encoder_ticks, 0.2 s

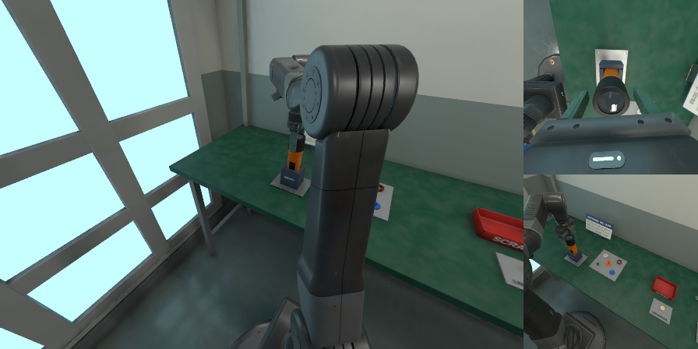R joints -40 26 62 0 93 123, 487 273 188, 0 0 -100, 99 13 0, 82. Torso joints 256. Base. Camera -96 48 512, 67 43 -60, 54 -84 0
1593,2339,2752,2048,3102,3443,82,256,0,0,2048

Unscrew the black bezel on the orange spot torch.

1593,2340,2751,2048,3103,3444,45,256,0,0,2048
